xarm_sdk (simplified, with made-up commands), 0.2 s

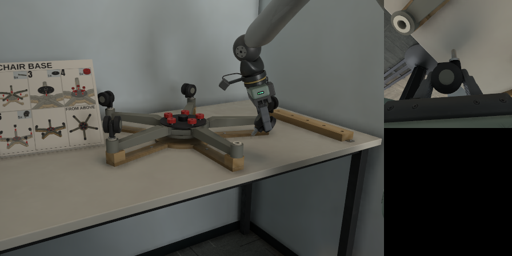R 483 -1 117, -24 -17 -96, 58 -82 0, 51. Camera 75 974 427, 54 -79 -30, -82 -57 1
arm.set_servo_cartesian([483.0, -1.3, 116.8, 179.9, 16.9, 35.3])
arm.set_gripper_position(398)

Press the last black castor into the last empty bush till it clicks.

arm.set_servo_cartesian([494.2, 52.7, 136.8, 180.0, 32.8, 35.3])
arm.set_gripper_position(320)
